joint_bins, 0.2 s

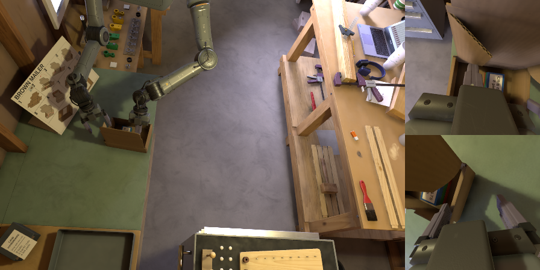R joints 25 -9 8 65 -36 -70 1, 615 -86 941, 27 37 -89, 53 -83 -18, 94. L joints 52 27 -74 80 -36 -53 106, 636 122 988, 62 2 -79, 3 -100 0, 0. Torso joints 602. Base. Camera 1180 365 2238, -45 6 -89, -17 97 15

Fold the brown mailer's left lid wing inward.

128 128 128 127 129 129 128 255 129 136 125 151 117 116 130 109 129 128 128 128
